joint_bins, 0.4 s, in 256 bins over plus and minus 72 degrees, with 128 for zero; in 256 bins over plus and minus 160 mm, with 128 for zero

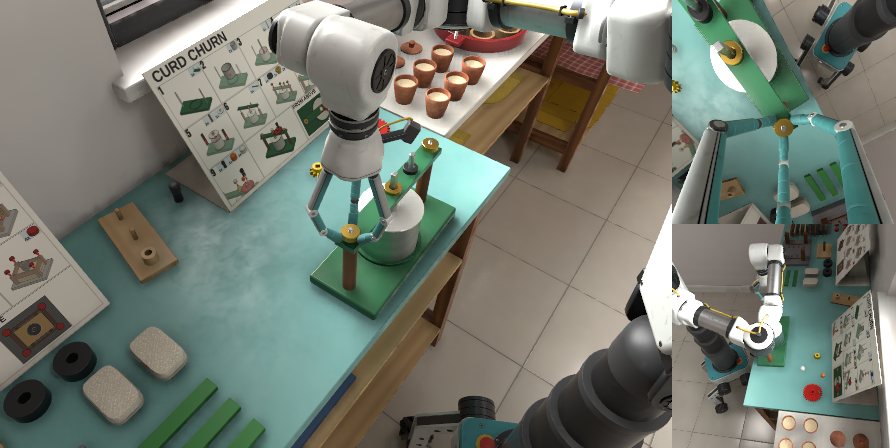R joints 70 49 -67 116 -100 102 155, 415 -150 968, 0 0 -100, 2 100 0, 26, tips 0 -20 199, 17 8 199, -17 9 199. Torso joints 390. Base. Camera 370 333 1556, 9 -64 -76, -99 -14 0

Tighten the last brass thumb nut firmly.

128 128 128 128 128 128 128 47 128 123 128 133 131 129 123 130 129 128 128 128 128
